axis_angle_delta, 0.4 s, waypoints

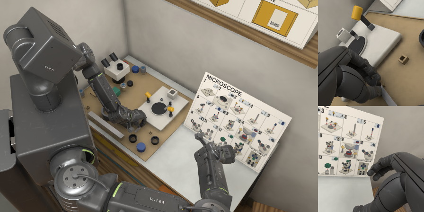R 550 -92 270, 0 31 -95, 100 -1 0, 55, tips 13 6 104, 20 73 105, 5 73 106, -8 34 55, -18 32 50. L 361 308 27, 6 5 -100, -94 -34 -8, 8, tips 13 -28 105, 20 -48 106, 6 -49 105, -8 -34 55, -18 -33 50. Base. Camera 149 -554 1278, 21 59 -78, 94 -34 0

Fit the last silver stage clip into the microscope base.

right position: 0.0 0.0 0.0; gripper: 5.5; thumb: 0.0 0.0 0.0; index: 0.0 0.0 0.0; middle: 0.0 0.0 0.0; little: 0.0 0.0 -0.1
left position: 0.0 0.0 0.6; gripper: 0.0; thumb: 0.1 -0.8 -0.2; index: -0.1 0.5 -0.2; middle: -0.1 0.3 -0.2; ring: 0.0 0.0 -0.4; little: 0.0 0.0 -0.3
base: 0.0 0.0 0.0
